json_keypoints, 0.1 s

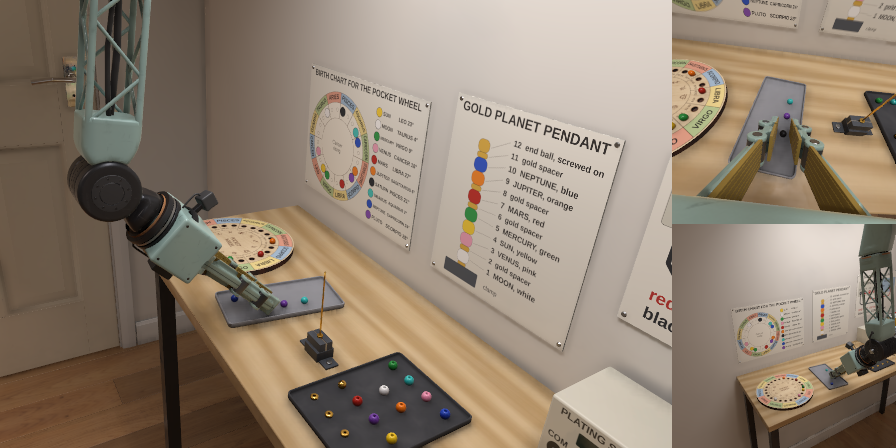R 732 195 34, 71 -4 -70, -6 -100 0, 23. Base. Camera 346 -567 564, 52 75 -41, 84 -54 8
{"arm": {"points": [646.9, 200.1, 118.4, 733.5, 216.1, 34.2, 730.9, 173.6, 34.2]}, "base": [0.0, 0.0, 0.000]}

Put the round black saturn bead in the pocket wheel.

{"arm": {"points": [647.4, 200.6, 118.9, 733.1, 209.6, 34.1, 731.3, 180.1, 34.3]}}
